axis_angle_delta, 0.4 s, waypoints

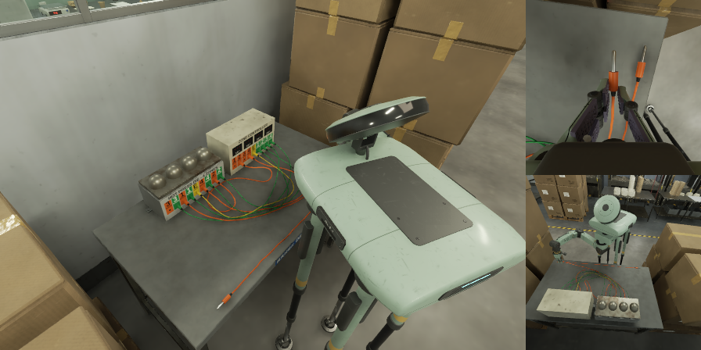R 580 -326 67, 6 -9 -99, -82 -57 0, 13. Base. Camera -331 499 952, 69 -28 -67, -36 -93 3

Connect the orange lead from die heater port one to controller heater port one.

position: 1.5 16.2 2.4; rotation: 0.01 0.01 1.00 26.8; gripper: 0.0
base: 0.0 0.0 0.0
